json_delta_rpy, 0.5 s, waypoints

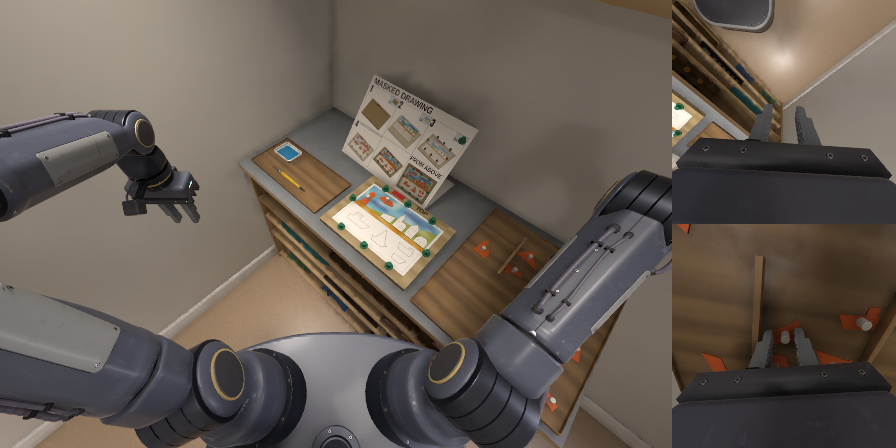R 339 -627 21, 0 0 -100, 55 84 0, 28. L 397 336 273, 0 1 -100, -1 100 1, 30. Base. Head 0 56. Camera 44 -1 768, 56 0 -83, 0 -100 0

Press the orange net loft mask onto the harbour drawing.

{"right": {"position": {"x": 0.2, "y": 0.0, "z": 0.2}, "rotation": {"roll": -0.1, "pitch": -0.1, "yaw": -0.3}, "grip": 0.00}, "left": {"position": {"x": 0.0, "y": 0.3, "z": -0.1}, "rotation": {"roll": -0.1, "pitch": 0.0, "yaw": 0.0}}, "base": {"forward": -0.2, "left": -0.4, "turn_left": 0.1}, "head": {"pan": 0.1, "tilt": 0.0}}
